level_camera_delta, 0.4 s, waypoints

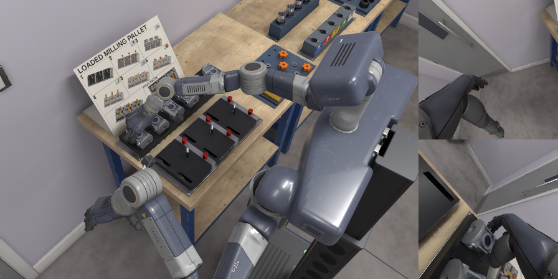R -233 1175 873, -26 94 22, -64 0 -77, 53, tips 15 14 125, 24 81 125, 6 83 125, -10 40 66, -21 39 59. L -212 944 413, 7 99 -13, 97 -10 -24, 96, tips 15 12 123, 21 -106 124, 4 -106 125, -13 -107 122, -28 -104 102. Base. Camera 1215, 3 81 59, 100 -3 0

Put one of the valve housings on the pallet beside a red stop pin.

R500500499500500500481t504544485i498474495m500476494r500500494l501501495 L500500500 B500500500
